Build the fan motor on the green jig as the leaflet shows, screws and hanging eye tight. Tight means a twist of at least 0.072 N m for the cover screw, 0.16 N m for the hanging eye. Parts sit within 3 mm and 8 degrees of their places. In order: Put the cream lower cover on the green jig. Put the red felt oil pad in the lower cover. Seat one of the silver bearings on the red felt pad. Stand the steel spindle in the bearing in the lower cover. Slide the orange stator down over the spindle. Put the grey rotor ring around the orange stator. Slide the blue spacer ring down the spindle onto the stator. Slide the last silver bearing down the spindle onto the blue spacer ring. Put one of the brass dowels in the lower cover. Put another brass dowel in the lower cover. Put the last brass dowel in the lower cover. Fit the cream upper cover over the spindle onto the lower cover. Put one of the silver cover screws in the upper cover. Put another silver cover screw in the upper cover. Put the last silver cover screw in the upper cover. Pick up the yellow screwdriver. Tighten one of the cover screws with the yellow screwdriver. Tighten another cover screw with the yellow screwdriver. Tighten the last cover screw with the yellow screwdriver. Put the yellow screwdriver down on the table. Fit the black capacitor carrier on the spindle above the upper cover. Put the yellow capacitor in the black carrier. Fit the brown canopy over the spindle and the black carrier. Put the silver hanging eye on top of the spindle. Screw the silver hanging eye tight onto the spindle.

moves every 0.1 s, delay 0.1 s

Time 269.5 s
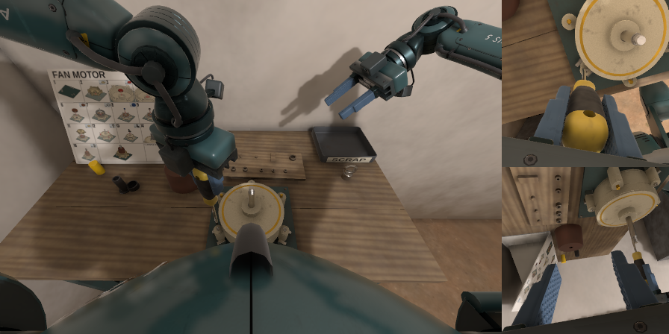C548 R548555347427566480526500404052e613525287 L481567298501600505595501467032e411483284 E500549

L496499497500439500500e514477483
L496500496500440500500
L497500495500440501500
L499500495500440501500e513487490
L500499495500440501500e513489490
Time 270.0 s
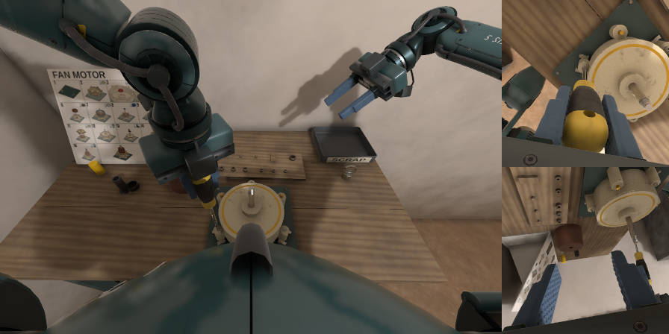C548 R548555347427566480526500404052e613525287 L479567296496600504579500562032e418474277 E500549

L500501495500444500500e516487488
L501506497500464500500
L500511499500490500500
L499509502500522500500
L498507505500546500500
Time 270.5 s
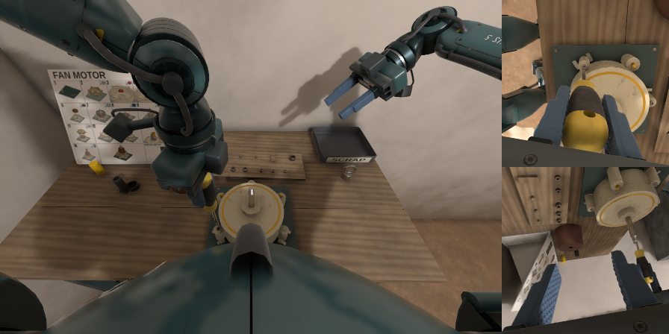C548 R548555347427566480526500404052e612525288 L479568295494600502530500595032e424469273 E500549

L499507506500558500500
L499507506500561500500
L500507506501562500500
L501507505501561500500
L503505504501561500500e490519514
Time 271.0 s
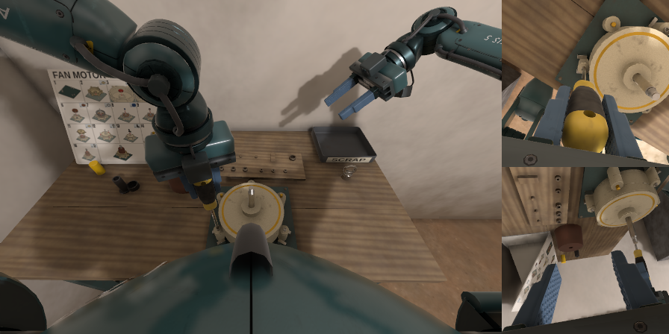C548 R548555347427566480526500404052e613525287 L481569297499600504599500512032e413482283 E500549

L503505504501561500500e492518513
L503505504501561500500e493519513
L503505503502561500500e494520513
L503505501502561499500e495519512
L503505501503561499500e496518511
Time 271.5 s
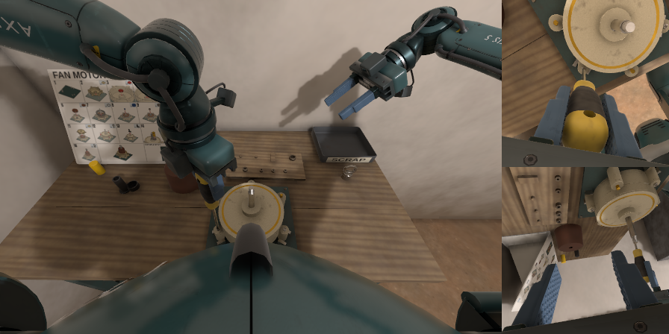C548 R548555347427566480526500404052e613525288 L483569297504600500556498417032e409492290 E500549

L503505500503560499500e497518510
L502506500503561499500e498518510
L501506499503562498500e498517509
L500506499502561498500e498517509
L499506499502561498500e498516508
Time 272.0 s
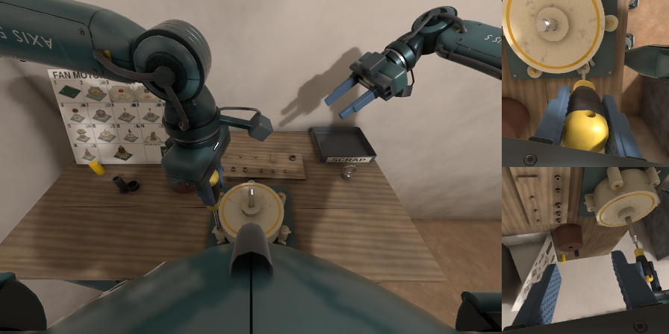C548 R548555347427566480526500404052e613525288 L484569295502600496453497412032e408500295 E500549

L499506499502557497500e498514506
L499506500502537497500e498509503
L500506502502515498500e498506502
hold
hold
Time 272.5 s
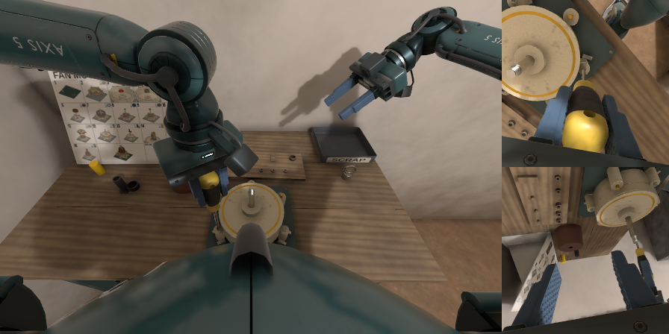C548 R548556347427566480526500404052e613525288 L484569294500600494414497449032e408503297 E500549

L499506501502525497500
L498507500502546497500
L498507501501536497500
L500507502501515498500
hold
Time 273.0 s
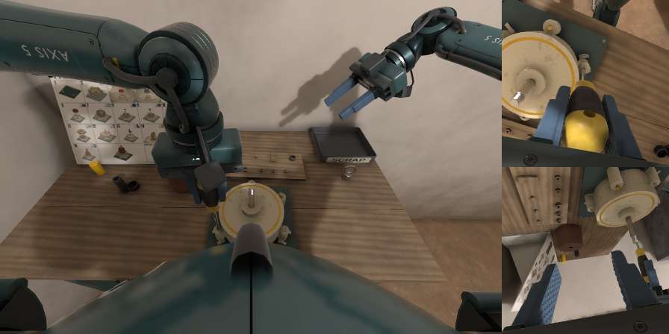C548 R548556347427566480526500404052e613525288 L483569293498600494400497491032e409507299 E500549

hold
L498507501501525497500e496506500
L496507501500546497500e496511502
L497507501500537497500e496511502
L499506501501515498500
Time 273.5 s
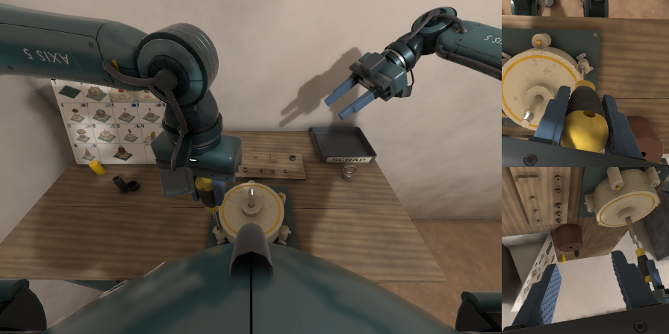C548 R548555347427566480526500404052e613525288 L482569293496600495405498530032e408508299 E500549

hold
hold
L498506502500525498500
L496506502499546498500
L497506502500537498500e497508501
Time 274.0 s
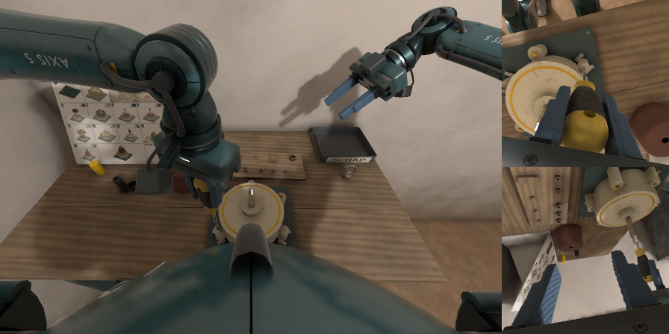C548 R548555347427566480526500404052e613525288 L482569293496600496417498555032e408509299 E500549

Le498504500
L500506501500504499500
hold
hold
L500504500500496499500
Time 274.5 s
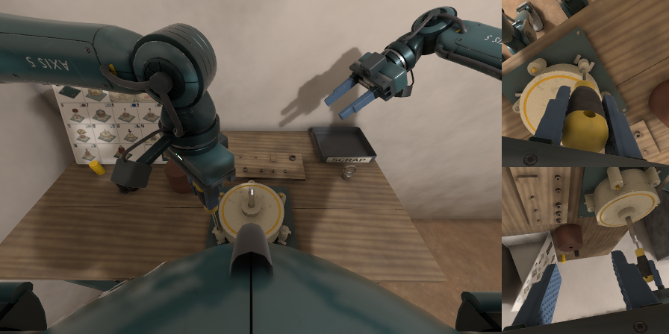C548 R548555347427566480526500404052e613525288 L481569293495600497431499572032e408511300 E500549

L500500500500492499500
L500486500500493499500
L499470501500496500500
L495465505498490501500
L489474511495480502500e491488490
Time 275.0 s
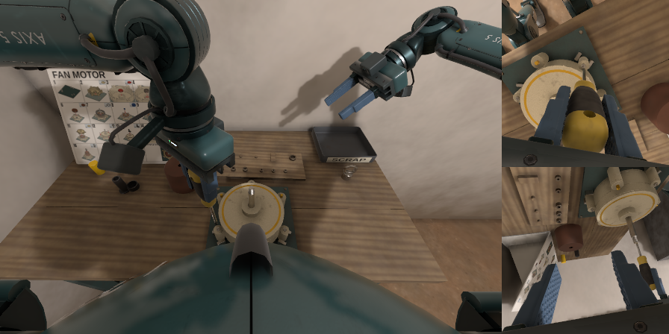C548 R548555347427566480526500404052e613525287 L480559294496600495421499562032e406507297 E500549

L483489518492468503500e487496490
R498501500 L480500521490460504500e483504491
R490502498 L481506523488457503500e483509492
R478503496 L485507524488455501500e485510493
R463505493 L492507524488456499500e486511494
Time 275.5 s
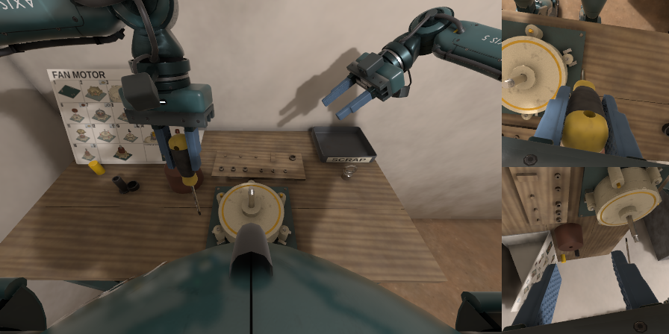C548 R545556347427566480526500404052e612525287 L472557303500597476400501504032e400508293 E500549

R452506491 L498507524489456498500e487510494
R447507490 L503507524490456496500e488510494
R445507490 L508506525490455494500e487510493
R445507490 L513506526491455492500e488510493
R445508490 L517506528493455491500e488509492
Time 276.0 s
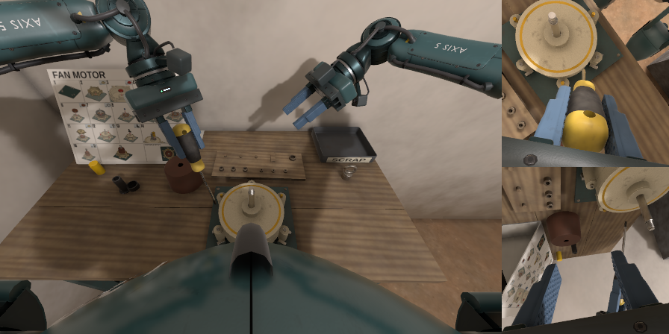C548 R516560341427566480526499404052e604524295 L474561318536589471436501424032e392514289 E500549

R449510490 L522507528495455490500e489508492
R454513491501501501500 L525506528496455490500e492503493
R463517492 L527505528498457490500
R471520493 L527504526500461490500
R478519494500500500500 L521503519500471492500
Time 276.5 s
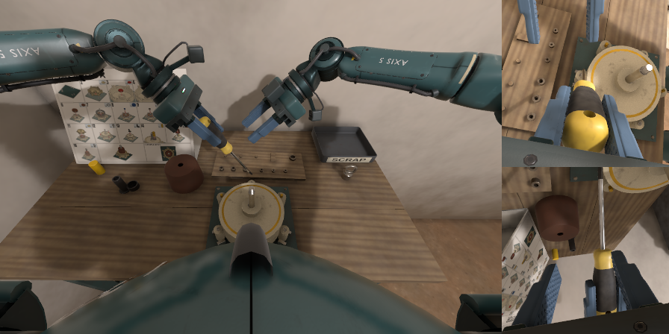C548 R495566337427565481526500403052e596525301 L485564331561579502502501400032e389516287 E500549

R483516495 L514502512500481495500
R491509497 L507500505501491498500
hold
R500500500
L500500500
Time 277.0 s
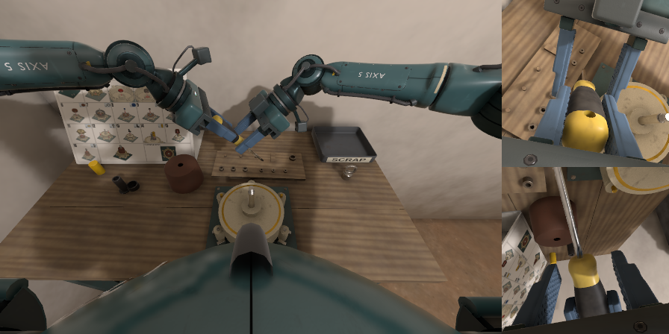C548 R489572335427565481526500403052e591527303 L490565335565574517526500403032e390513287 E500549

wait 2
R500500500500500500460
R500500500500500500460
R500500500500500500460
R500500500500500500460
hold
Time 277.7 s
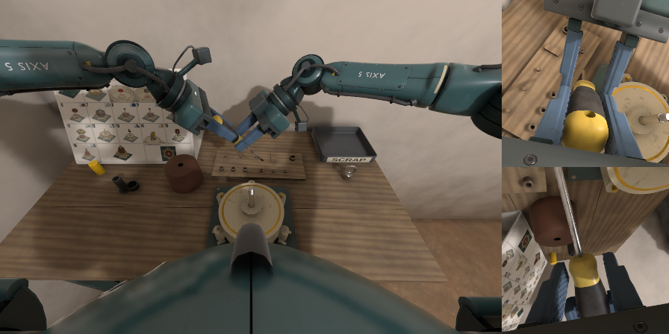C548 R489572335427565481526500403028e591527303 L490565335565574517526500403032e390513287 E500549

hold
hold
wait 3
L500500500500499500513
hold
hold
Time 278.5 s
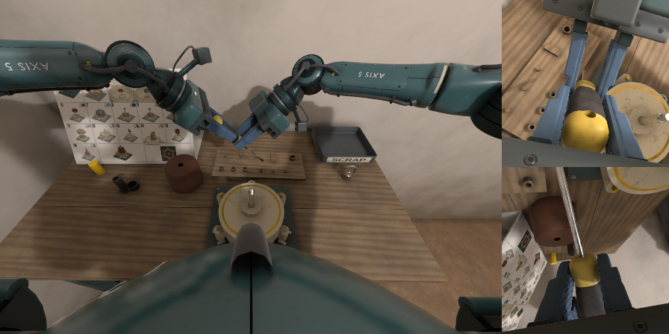C548 R489572335427565480526500403025e591527303 L490565335564574518526500404042e390513287 E500549

hold
L496496499
L490489498
R505501498501498499500 L482480495
R513503495502495498500 L475473493
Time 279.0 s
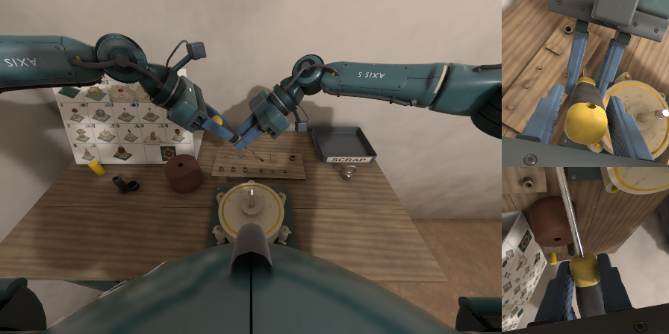C548 R490572335428566480527500404025e591527303 L486560334564574518527500404045e387513284 E500549

R526506490505490496500 L467477493499499500500e480499474
R541510485507485493500e520493488 L460493495498497502500
R552514481509481491500 L453511498498494504500
R558515479510479491500 L449523501497492505500
R561516478510478490500 L446530502497491505500
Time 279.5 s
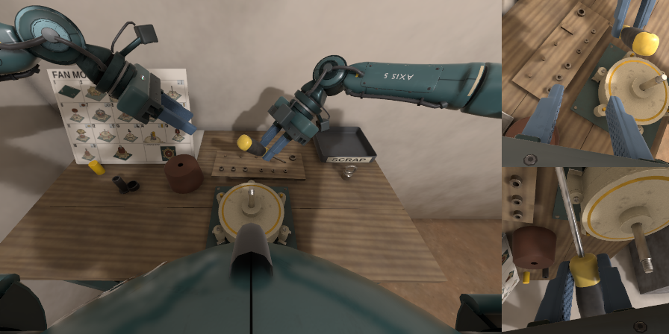C548 R512578327443577472552508415025e602525296 L464559333559578521534499406045e376517269 E500549

R562515479510477490500 L445531502497491505500
R562516479510477489500 L444531501497491506500
R562516479510477489500 L444531502497491506500
R563516479511477490500 L445531502497491506500e491511477
R563516480511477490500 L445531501497491506500
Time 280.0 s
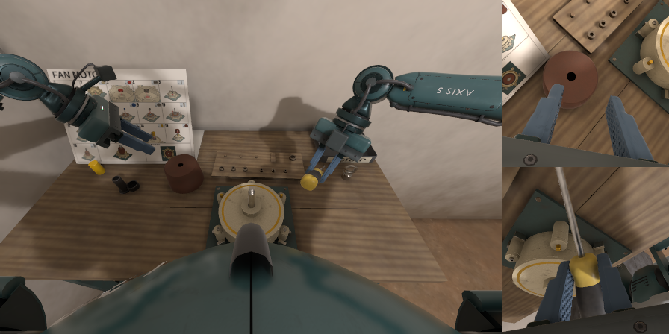C548 R541585317468590470581510442025e614525286 L437574335549584525548498412045e369525258 E500549

R562515481511477490500 L445529502497490506500
R562515481510477489500 L444530501497490506500
R562515481511477491500 L447532501497491505500
R561516481512478493500 L453533501498492505500
R560518482512478495500 L465532501498494504500
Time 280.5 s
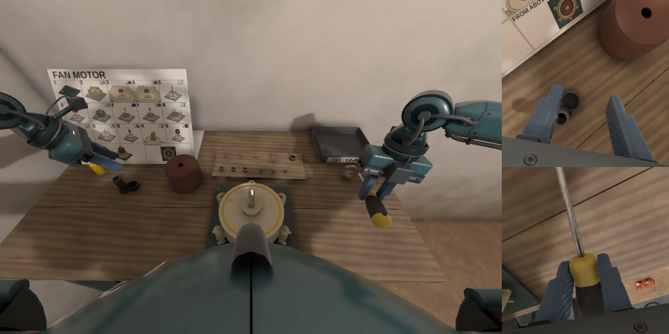C548 R577595307495599485599503485025e630529260 L406592336535589528563500423045e366531248 E500549

R556519483512478497500 L481527500499497503500
R545524486510482499500 L494518501
R530533490507488499500
R515535495504494499500 L500502500
R505530499
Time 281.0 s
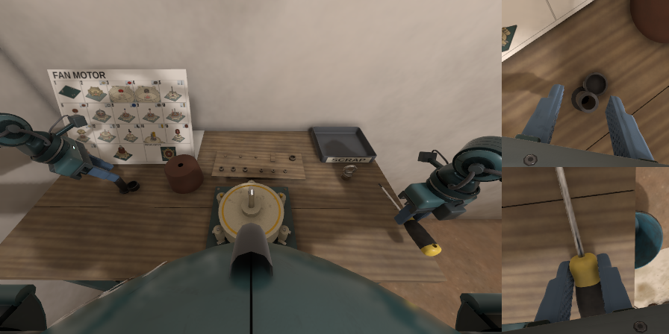C548 R597609301500600500599500512025e635535238 L401600336532590528565501424045e366532249 E500549

R501522500
R500516500
R500509500
R500504500
hold
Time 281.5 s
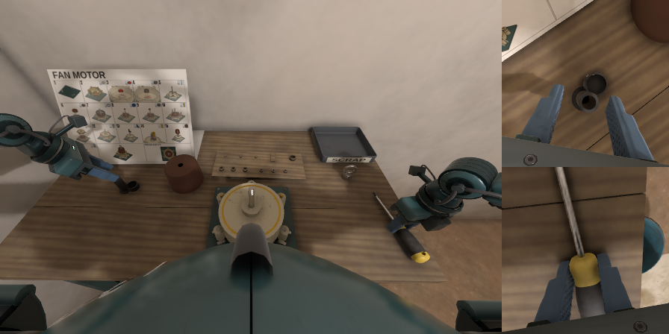C548 R597617301500600500599500512025e634536241 L401600336532590528565501424045e366532248 E500549

hold
L502508499
L503517498500499500500
L502521498
L500519499
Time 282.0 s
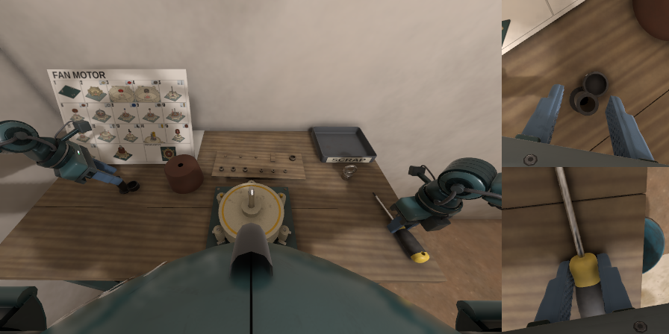C548 R597617301500600500599500512025e634536241 L402605335532590529566500425045e366532249 E500549

L500512500
hold
hold
hold
R500500500500500500531 L500500500500500500460
L500500500500500500460
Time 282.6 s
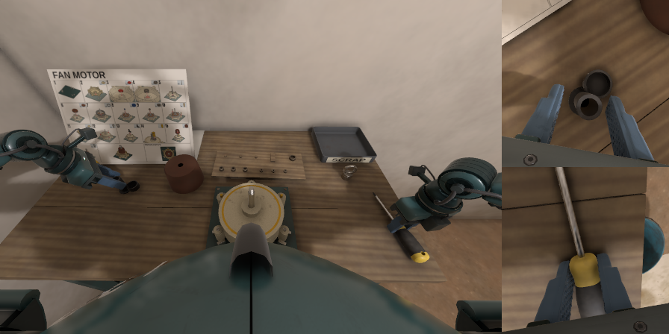C548 R597617301500600500599500512025e634536241 L402609335532590529566500425045e367533250 E500549

L500500500500500500461
hold
hold
hold
hold
